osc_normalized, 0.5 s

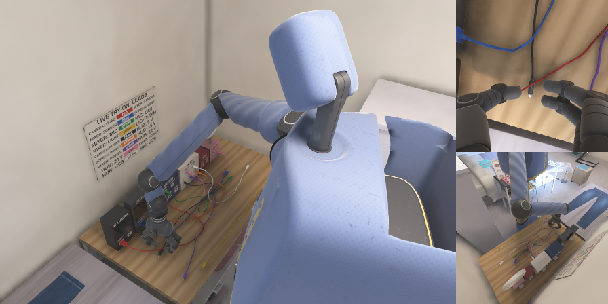R 562 -260 33, 1 2 -100, -100 -4 -1, 34, tips 0 -29 158, 15 27 160, -15 27 160. Base. Camera 96 514 1234, 19 -76 -61, -96 -28 4

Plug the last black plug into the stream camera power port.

[-0.001, 0.089, -0.036, 0.003, 0.004, 0.018, 0.68, 0.000, 0.031, 0.000, 0.000, -0.031, -0.004, 0.000, -0.024, -0.001, 0.000, 0.000, 0.000]
